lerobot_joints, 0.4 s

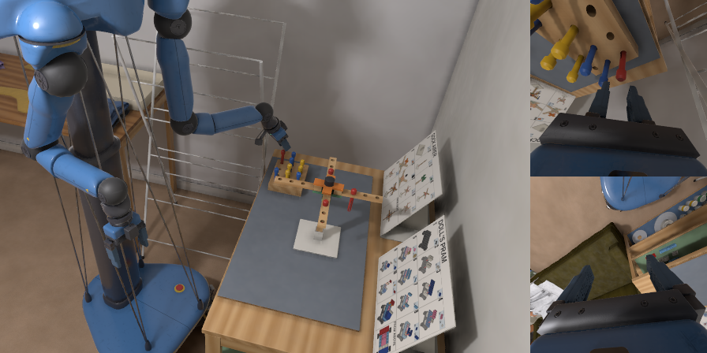R joints 8 -40 136 0 -88 0, 225 -236 973, 14 -2 -99, 14 99 0, 94. L joints 54 -3 95 -3 -61 6, 341 588 921, 27 45 -85, -86 52 0, 33. Torso joints 835. Base. Camera 927 -877 2004, -32 71 -63, 88 46 7
{"right_j1.pos": 7.8, "right_j2.pos": -39.9, "right_j3.pos": 136.1, "right_j4.pos": -0.1, "right_j5.pos": -88.2, "right_j6.pos": 0.3, "right_grip.pos": 100, "left_j1.pos": 53.8, "left_j2.pos": -2.9, "left_j3.pos": 95.3, "left_j4.pos": -3.0, "left_j5.pos": -60.8, "left_j6.pos": 5.9, "left_grip.pos": 35, "t1.pos": 834.8, "forward.pos": 0.0, "left.pos": 0.0, "turn_left.pos": 0.0}

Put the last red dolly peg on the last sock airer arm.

{"right_j1.pos": 7.8, "right_j2.pos": -39.9, "right_j3.pos": 136.1, "right_j4.pos": -0.1, "right_j5.pos": -88.2, "right_j6.pos": 0.3, "right_grip.pos": 100, "left_j1.pos": 53.8, "left_j2.pos": -2.8, "left_j3.pos": 94.0, "left_j4.pos": -3.1, "left_j5.pos": -59.6, "left_j6.pos": 6.0, "left_grip.pos": 35, "t1.pos": 834.8, "forward.pos": -0.1, "left.pos": 0.1, "turn_left.pos": 0.0}
